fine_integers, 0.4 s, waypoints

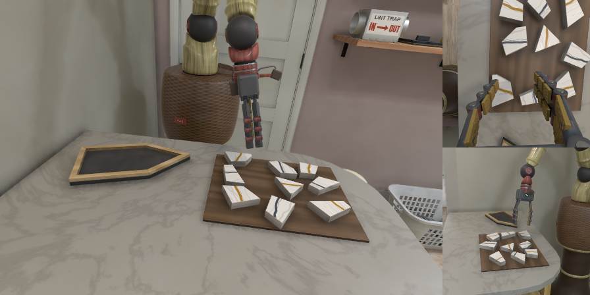R 446 387 116, 4 26 -97, 91 38 14, 69. Base. Camera 1100 535 432, -83 -30 -48, -39 92 9
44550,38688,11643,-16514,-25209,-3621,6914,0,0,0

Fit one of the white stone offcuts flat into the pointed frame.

42854,35042,7729,-15476,-27293,188,6842,-4,-17,-1
